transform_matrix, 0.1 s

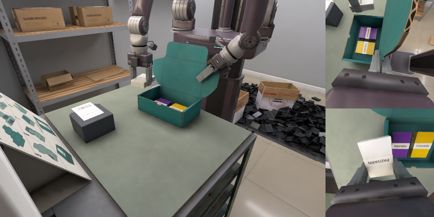R 446 -132 139, 0 -1 -100, -23 97 -1, 67. L 310 86 168, 19 -63 -75, -98 -5 -20, 7. Base. Camera 966 422 449, -66 -55 -51, -64 77 1
right matrix: -0.972 -0.234 0.000 0.446 -0.234 0.972 -0.005 -0.132 0.001 -0.005 -1.000 0.139; gripper: 0.067
left matrix: -0.095 -0.978 0.185 0.310 -0.772 -0.045 -0.635 0.086 0.629 -0.204 -0.750 0.168; gripper: 0.007
base: 0.000 0.000 0.000

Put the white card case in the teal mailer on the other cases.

right matrix: -0.994 -0.105 -0.003 0.452 -0.105 0.994 0.003 -0.066 0.002 0.003 -1.000 0.135; gripper: 0.061
left matrix: -0.097 -0.977 0.189 0.310 -0.773 -0.045 -0.632 0.086 0.627 -0.207 -0.751 0.167; gripper: 0.000
